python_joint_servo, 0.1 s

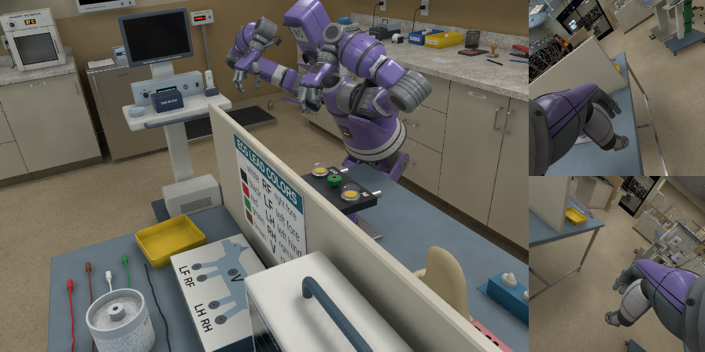R joints 159 56 -66 128 -78 111 -102, 372 -175 229, 1 0 -100, 100 -9 1, 44, tips 15 17 124, 23 77 125, 6 77 125, -10 40 66. L joints 161 55 -69 127 102 -109 77, 374 175 228, 0 0 -100, -100 -8 0, 45, tips 15 -17 125, 23 -77 125, 6 -77 125, -10 -40 66. Torso joints 295. Base. Camera 1247 1144 679, -50 -73 -47, -79 60 -10
right.servo_j([2.783, 0.973, -1.155, 2.227, -1.364, 1.937, -1.784])
right.gripper.move(0.044)
right.move_thumb(0.015, 0.017, 0.124)
right.move_index(0.023, 0.077, 0.125)
right.move_middle(0.006, 0.077, 0.125)
right.move_ring(-0.010, 0.040, 0.066)
left.servo_j([2.814, 0.969, -1.197, 2.222, 1.782, -1.910, 1.345])
left.gripper.move(0.045)
left.move_thumb(0.015, -0.017, 0.125)
left.move_index(0.023, -0.077, 0.125)
left.move_middle(0.006, -0.077, 0.125)
left.move_ring(-0.010, -0.040, 0.066)
torso.move(0.295)
base.move(0.000, 0.000, 0.000)

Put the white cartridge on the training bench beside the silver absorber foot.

right.servo_j([2.776, 0.977, -1.158, 2.223, -1.371, 1.934, -1.794])
right.move_index(0.023, 0.077, 0.126)
left.servo_j([2.809, 0.962, -1.202, 2.216, 1.775, -1.908, 1.344])
base.move(0.027, -0.014, 0.038)
